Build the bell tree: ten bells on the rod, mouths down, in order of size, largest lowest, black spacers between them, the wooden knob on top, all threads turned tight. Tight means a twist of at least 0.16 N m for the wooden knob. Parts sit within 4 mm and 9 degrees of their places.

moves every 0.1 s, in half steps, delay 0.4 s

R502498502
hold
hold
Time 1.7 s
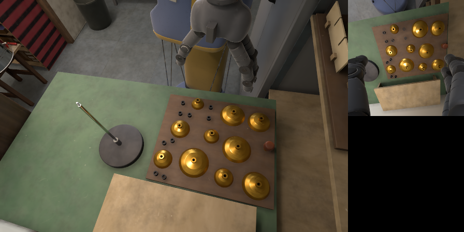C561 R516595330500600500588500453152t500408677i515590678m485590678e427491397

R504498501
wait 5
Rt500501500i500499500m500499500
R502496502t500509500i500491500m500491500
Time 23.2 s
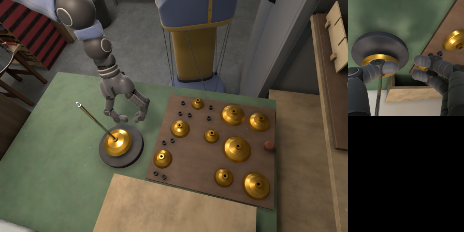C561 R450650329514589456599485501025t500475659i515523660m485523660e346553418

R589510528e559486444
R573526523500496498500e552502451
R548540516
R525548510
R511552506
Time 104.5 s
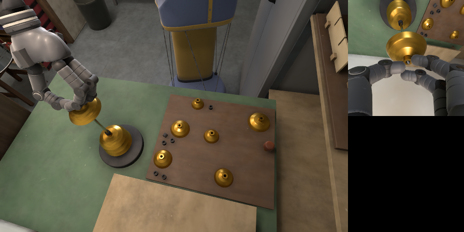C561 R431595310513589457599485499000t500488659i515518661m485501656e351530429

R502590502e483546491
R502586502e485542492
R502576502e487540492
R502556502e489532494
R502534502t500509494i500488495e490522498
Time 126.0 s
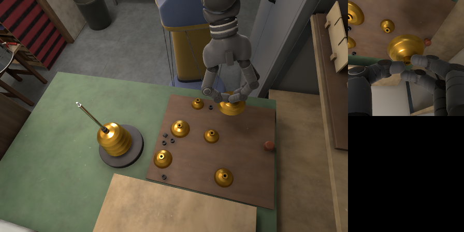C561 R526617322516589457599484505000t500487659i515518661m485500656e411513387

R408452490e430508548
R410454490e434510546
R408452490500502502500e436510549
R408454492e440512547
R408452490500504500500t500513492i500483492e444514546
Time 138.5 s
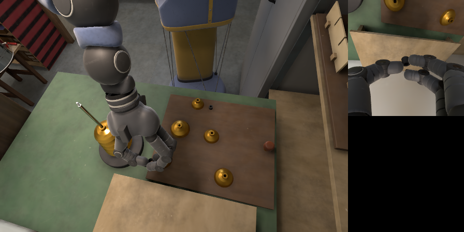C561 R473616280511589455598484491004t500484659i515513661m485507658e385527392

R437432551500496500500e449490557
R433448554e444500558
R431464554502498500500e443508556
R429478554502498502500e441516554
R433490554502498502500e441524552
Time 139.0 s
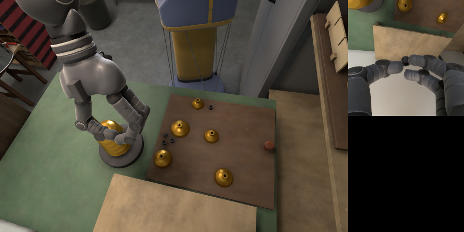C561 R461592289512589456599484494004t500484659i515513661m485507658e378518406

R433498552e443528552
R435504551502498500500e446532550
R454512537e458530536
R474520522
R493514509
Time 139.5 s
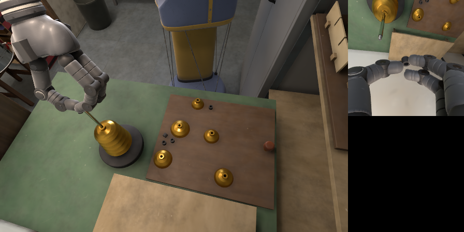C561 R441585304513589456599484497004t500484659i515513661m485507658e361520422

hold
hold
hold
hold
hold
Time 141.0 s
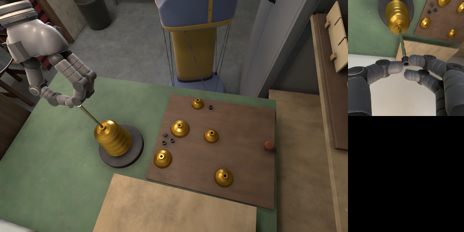C561 R432592310514589457599484497004t500484659i515513661m485507658e352527430

hold
R502524502
R502554502e486526496
R502578500e483534493
R502588502e481542491
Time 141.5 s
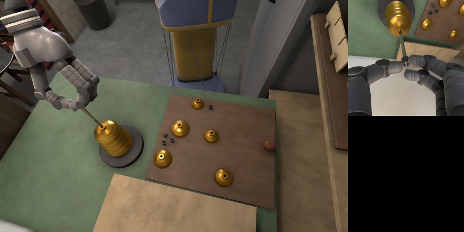C561 R432595310514589457599484497004t500484659i515513661m485507658e351529430

R502590502e483544491
R502580502e485540492
R502558502
R504532503t500504498i500494497
R504514503t500501499i500498499
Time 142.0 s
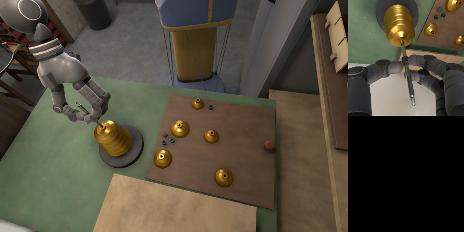C561 R432614310513589457599484497004t500484659i515513661m485507658e348535428

Rt500499500i500501500m500501500
R502498502t500498500i500502500m500502500
Rt500496500i500504500m500504500
Rt500495500i500505500m500505500
Rt500492500i500508500m500513501
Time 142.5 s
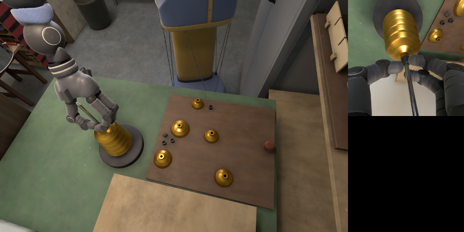C561 R432626310513589457599484497004t500484659i515514661m485507658e347541426

Rt500495500
Ri500504499m500509501
Rm500504501
hold
hold
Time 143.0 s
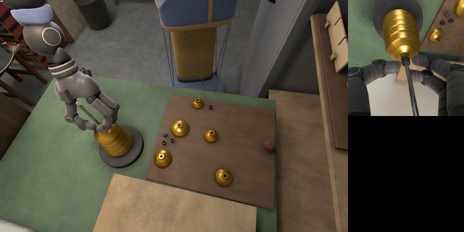C561 R432626310514589457599484497020t500476659i515521661m485516659e346541426

Rt500501500
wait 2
R504492529
R506486556
R517484575e478506535
R534488582e486498528
R558498570500500502500e501490504
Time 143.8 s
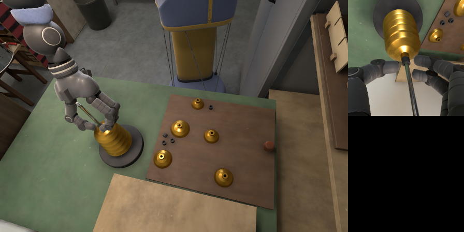C561 R432626311514589457599484497024t500476659i515523660m485522660e346541426

R578512546e522482475
R588530518502498500500e540478450
R592542496e549482433
R591546490e554488427
R589548489500498500500e558494426
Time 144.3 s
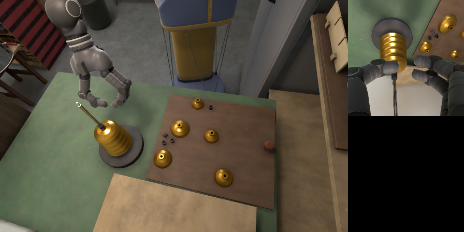C561 R442624330513589456599484498024t500476659i515523660m485522660e343540432

R589546487e562498425
R589546487e564502425
R591548488e568506426
R585552489e566514429
R564554492e549522443
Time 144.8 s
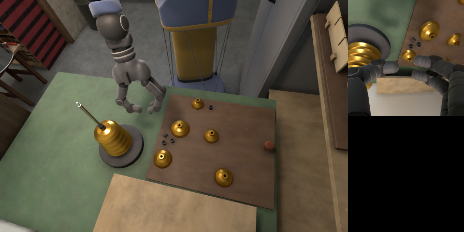C561 R466637328513589457599485498024t500476659i515523660m485522660e359533413

R541554496e529530458
R520552499e513534470
R510544500
R506524501
R504506503
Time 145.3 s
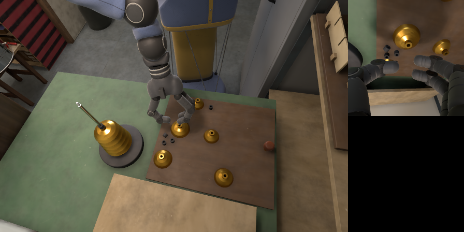C561 R487652324513589457599485498024t500476659i515523660m485522660e379533393

hold
hold
hold
hold
hold
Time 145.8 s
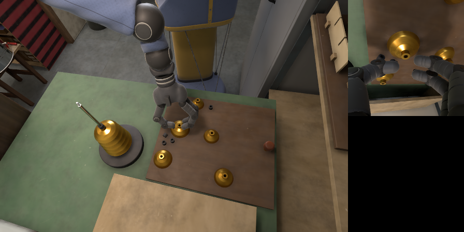C561 R489660324513589456599485499024t500476659i515523660m485522660e382539388

R502498502
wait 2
R502502502
R502508502
R501510504
R501510504
R502508502
R502506500
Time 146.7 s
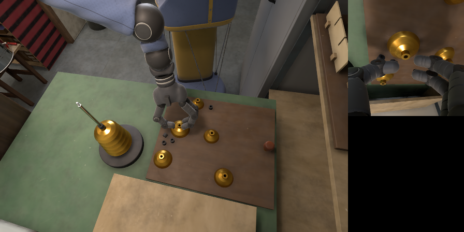C561 R488661324513589456599485499024t500476659i515523660m485522660e382539387

hold
hold
Rt500504500i500496500m500496500
Rt500505500i500495500m500495500
Rm500495500
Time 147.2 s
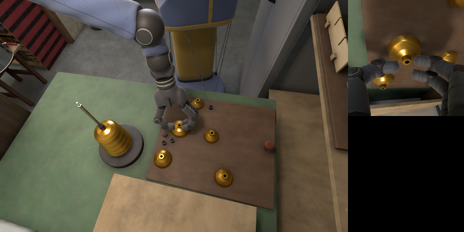C561 R488664324513589457599485499024t500476659i515523660m485522660e382541386

Rt500504500i500495500m500495500
Ri500495500m500495500
Rt500503500i500501500m500495500
Rt500504500i500502500m500495500
Rt500499499m500495500
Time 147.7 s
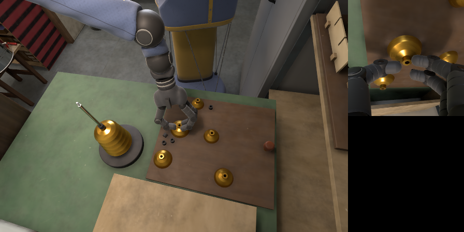C561 R488664324513589456599485499015t500480659i515519660m485518660e382541386

Rm500495500
Rt500500499i500499500m500500499
Rt500505498i500496498m500499498
Rt500503500i500497500m500498500
Rt500501501i500499500
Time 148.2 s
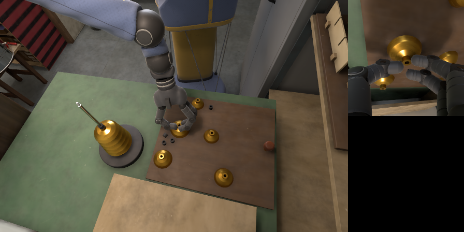C561 R488664324513589456599485499008t500483659i515519660m485510660e382541386

Rt500502499i500497499m500499500
Rt500506497i500494497m500497498
Rt500508495i500492496m500495497
R502494502m500496497
R504478503t500509495i500491496m500496498
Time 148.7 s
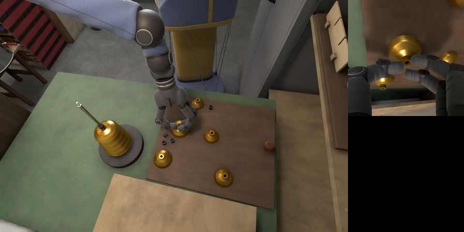C561 R488664324513589456599485499005t500485658i515518660m485507660e382541386

R504458503i500490496e494478515
R501428504t500509495e492462527
R501404504t500509495m500498500e489454535
R501394504e490454537
R502392502e492454537
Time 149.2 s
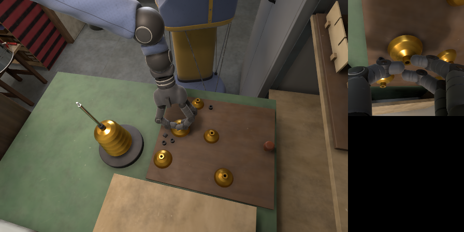C561 R488661324513589456599484499001t500486658i515517660m485502656e382541387

R504390501t500510494i500488495e494454538
R504394501e496456536
R500392502e494458538
R494392501e492462539
R482394497e483468542
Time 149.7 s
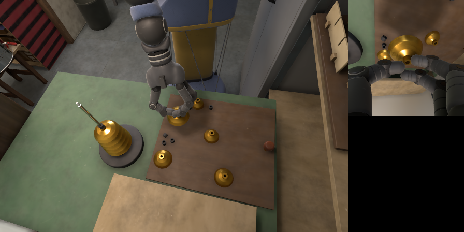C561 R488635324514589456599484499000t500487659i515518660m485501656e380527396

R467402493e477478543
R449410488e467488545
R435420486e461498545
R424434482e457506544
R416446479e455512542
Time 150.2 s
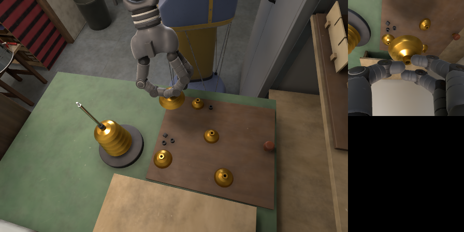C561 R485606324514589456599484499000t500487659i515518661m485501657e378515408

R412452478e455516540
R410454478500500502500e458516536
R410462480e461520532
R414472481e463522529
R416486481e466526525
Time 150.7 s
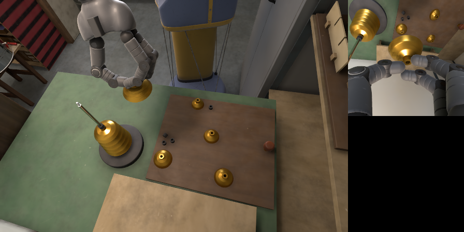C561 R464588318514589457599484499000t500487659i515518661m485501657e368514420

R422496482e468526521
R440504485e476524514
R461506490e481520507
R484504498e490514502
Re494508501
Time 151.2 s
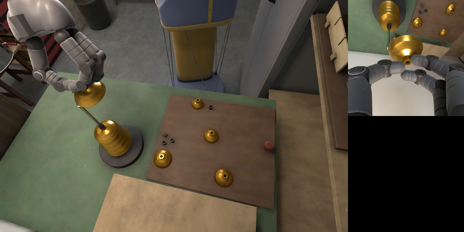C561 R439582312514589457599484499000t500487659i515518661m485501657e357519430

hold
hold
R502498502
hold
R502498502
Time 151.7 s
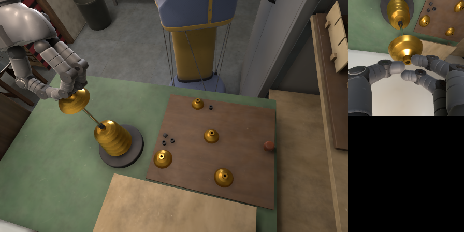C561 R431583310513589457599485499000t500487659i515518661m485501657e354523432

R502506502
R504516503
R504528503
R502534502
R502530502e490518498
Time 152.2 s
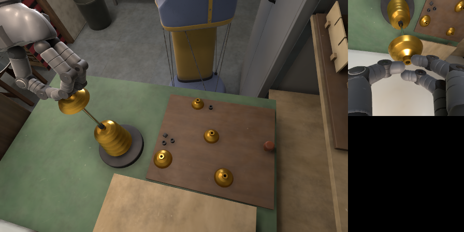C561 R431584310513589457599485499000t500487659i515518661m485501657e354523432

R504522503e492512501
R504516503
R504512503
R504506503
hold
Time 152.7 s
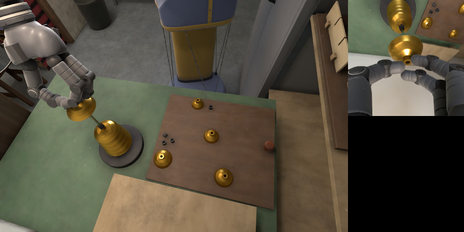C561 R431592310513589457599485499000t500487659i515518661m485501657e352526431

hold
R502496502
R502500502
R502520502
R502544502
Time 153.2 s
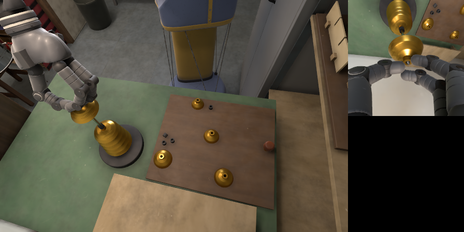C561 R431595310513589457599485499000t500487659i515518661m485501657e351527430

R502566502e483534493
R502578502e483536493
R502580502e485538492
R502572502e485538492
R502550502e486530496
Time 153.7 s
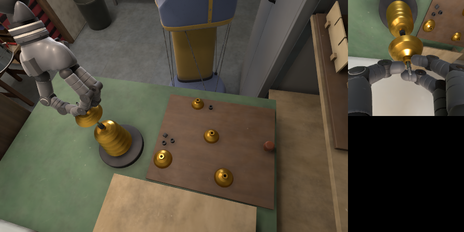C561 R431602310513589457599485499000t500487659i515518661m485501657e350530429

R502530502t500507495i500491496e490520498
R502512502t500502499i500497499
Rt500499500i500501500m500501500
Rt500498500i500502500m500502500
Rt500496500i500503500m500504500
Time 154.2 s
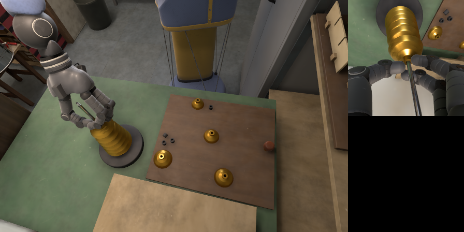C561 R431622310513589457599485499000t500487659i515518661m485501657e347538427

Rt500495500i500504500m500505500
Rt500490500i500511499m500518502
Ri500508499m500517503
Ri500503500m500514503
Ri500496500
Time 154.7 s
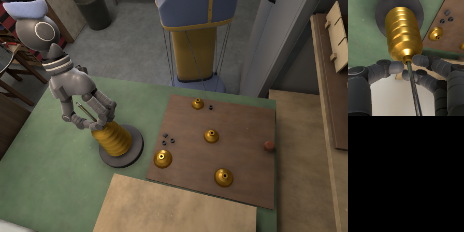C561 R431623310513589457599485499005t500484659i515521661m485504656e347539427

Ri500494500
hold
hold
R504492529
R505488557
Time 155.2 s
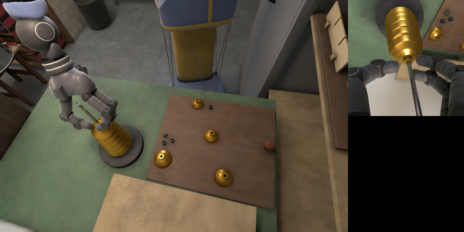C561 R431623310513589457599485499026t500475659i515526661m485522660e347539427

R519490572498498500500e476510535
R540498571500494500500e486504522
R566512555502488500500e505498495
R589526538502486500500e519494471
R599530529502484500500e526490460
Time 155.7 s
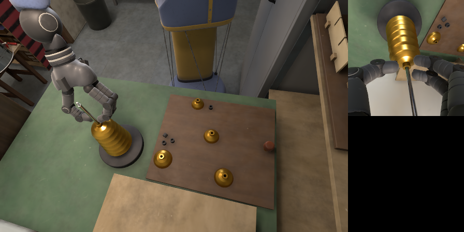C561 R432621318513589456599485499025t500475659i515523660m485522660e344540430

R598530531502484498500e529492458
R598528533500484498500e531492456
R596528531500482498500e538492453
R601530528500482498500e540494448
R601530526500484498500e545496444
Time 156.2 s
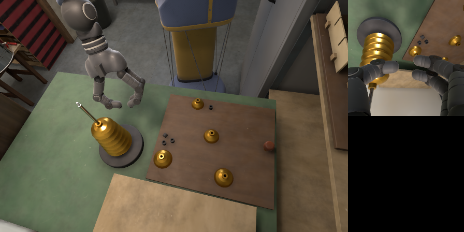C561 R453627330518589459598485511025t500475659i515523660m485522660e348537427

R600528524500484498500e547498443
R600528524500482498500e551500443
R598528523500482498500e558502442
R600530524500484498500e560506438
R600530522500484498500e564508439
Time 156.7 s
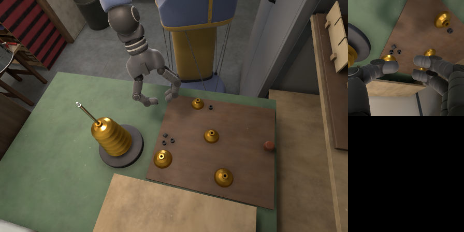C561 R480636337524589462596485525025t500475659i515523660m485522660e361532412

R596532521500484498500e563510443
R586540519498486498500e559520444
R571548515498488498500e550530449
R545554511500492498500e530538460
R523556508500494500500e515542468
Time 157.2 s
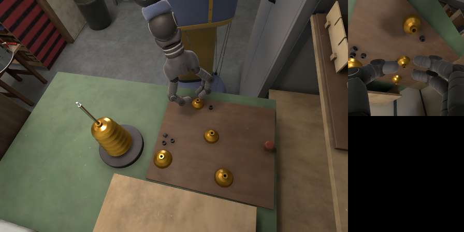C561 R507645343530590467590485540025t500475659i515523660m485522660e381530394

R510552504e504542476
R504546503e499538482
R502526502
R502506502
hold
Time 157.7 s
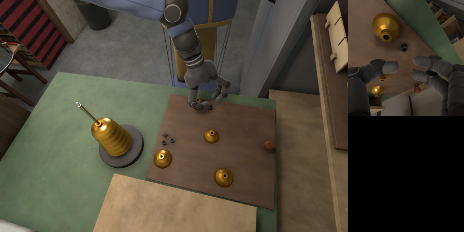C561 R521660346533589469587485547025t500475659i515523660m485522660e395536381

hold
hold
R502504500
R502510500
R502512502
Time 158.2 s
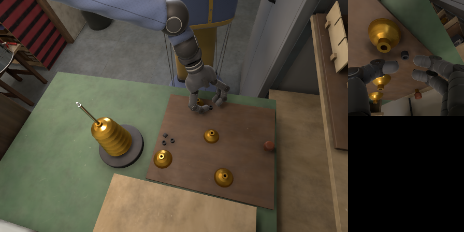C561 R521665346533589469587484547025t500475659i515523660m485522660e396540378

R502510502
R502508502
R502506502
hold
hold
R504498503t500504500i500496500m500496500
